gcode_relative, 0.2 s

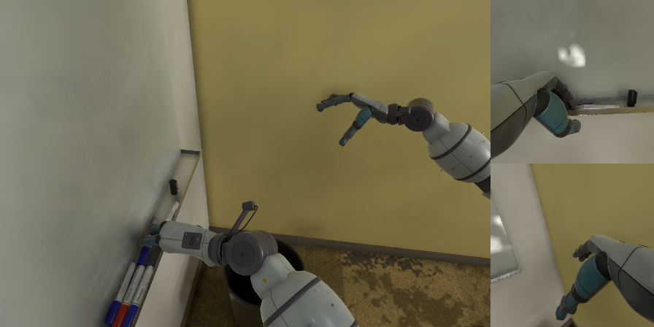R 791 20 780, 38 72 -58, 91 -17 39, 119, tips 21 -14 152, 30 130 154, 6 130 155. L 729 643 727, 66 6 -75, -43 -79 -43, 36, tips 22 -30 153, 30 -86 155, 6 -86 154. Camera 180 822 1427, 61 -46 -64, -60 -80 0

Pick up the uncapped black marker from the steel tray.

T2 G91 G1 X3.8 Y-5.0 Z3.1 A0.2 B0.2 C0.0 S36.0
